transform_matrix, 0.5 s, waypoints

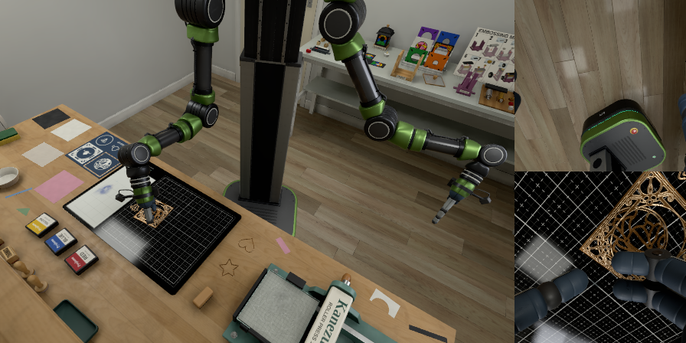R 510 -326 59, 0 0 -100, -89 -46 0, 17, tips 0 -18 130, 12 17 131, -12 16 130. L 311 716 86, 1 1 -100, 76 -64 0, 126, tips 0 75 145, 12 -74 147, -12 -74 147. Base. Camera 1044 95 898, -70 -8 -71, -15 99 4
right matrix: 0.458 -0.889 0.001 0.510 -0.889 -0.458 -0.002 -0.326 0.002 0.000 -1.000 0.059; gripper: 0.017; thumb: 0.000 -0.018 0.130; index: 0.012 0.017 0.131; middle: -0.012 0.016 0.130
left matrix: 0.645 0.764 0.011 0.311 0.764 -0.645 0.010 0.716 0.015 0.002 -1.000 0.086; gripper: 0.126; thumb: 0.000 0.075 0.145; index: 0.012 -0.074 0.147; middle: -0.012 -0.074 0.147
base: 0.000 0.000 0.000

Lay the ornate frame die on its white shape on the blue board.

right matrix: 0.458 -0.889 0.001 0.511 -0.889 -0.458 -0.003 -0.326 0.003 0.000 -1.000 0.004; gripper: 0.038; thumb: 0.000 -0.028 0.130; index: 0.012 0.027 0.131; middle: -0.012 0.027 0.130
left matrix: 0.645 0.764 0.011 0.311 0.764 -0.645 0.010 0.716 0.015 0.002 -1.000 0.087
